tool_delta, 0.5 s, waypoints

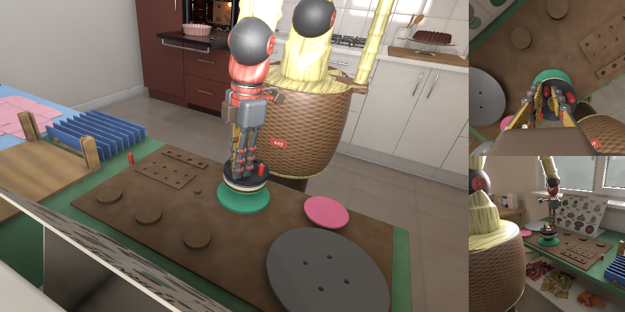R 37 359 529, 0 100 0, -48 0 88, 21. Camera 483, 4 53 85, 100 -7 0

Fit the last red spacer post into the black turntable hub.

R505509444500500498500
